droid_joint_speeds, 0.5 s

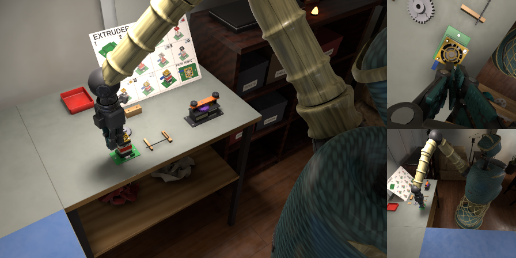R joints 144 15 10 108 -29 -41 -39, 718 -247 101, 1 0 -100, -87 49 -1, 5. Torso joints 557. Base. Camera 293 447 895, 17 -71 -68, -97 -26 2

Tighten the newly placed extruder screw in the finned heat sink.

[0.01, -0.16, -0.15, -0.03, 0.32, 0.06, 0.59, 1.00, 0.000, 0.000, 0.000, 0.000]
